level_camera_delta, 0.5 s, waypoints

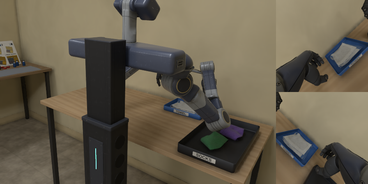R 418 459 1401, 7 98 16, 41 -17 90, 38, tips 15 20 125, 21 74 125, 4 74 126, -13 74 121, -28 76 109. L 177 459 1580, 13 98 12, -74 18 -65, 38, tips 15 -20 125, 21 -74 126, 4 -73 125, -12 -74 122, -27 -76 109. Base. Camera 661, 1 32 95, 100 -3 0

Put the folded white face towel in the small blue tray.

done
